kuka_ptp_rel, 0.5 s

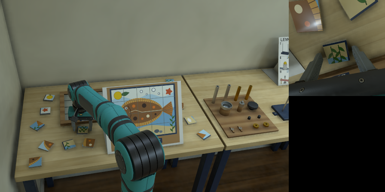R joints -26 -6 115 0 70 24, 530 226 20, 0 0 -100, -3 100 0, 66. Base. Camera -489 56 1010, 79 -9 -61, -6 -100 7

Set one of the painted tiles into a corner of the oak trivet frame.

PTP_REL {A1 0.00, A2 0.01, A3 0.07, A4 0.00, A5 -0.09, A6 0.00}
GRIP(25.8)
